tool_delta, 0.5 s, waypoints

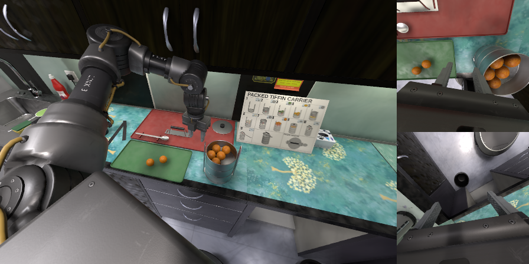R 605 336 -108, 0 100 0, -84 0 54, 110. L -7 473 459, 1 100 3, 88 0 -48, 48. Base. Head 33 44. Camera 663, 0 69 72, 100 0 0

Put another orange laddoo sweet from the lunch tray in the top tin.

R500499500 L406342607501496430500 B500500500
